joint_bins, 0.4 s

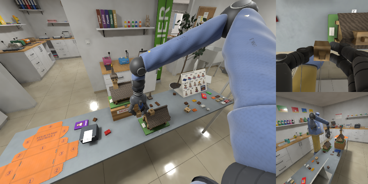R joints 120 32 -120 131 -65 10 -91, 572 -127 240, 1 -2 -100, 9 -100 2, 30, tips 0 -27 176, 15 25 177, -15 25 177. Torso joints 679. Base. Camera 141 -25 768, 77 -18 -61, -22 -97 0

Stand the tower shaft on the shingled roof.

139 160 113 117 119 134 71 25 128 128 128 128 128 128 128 128 128 128 128 128 128
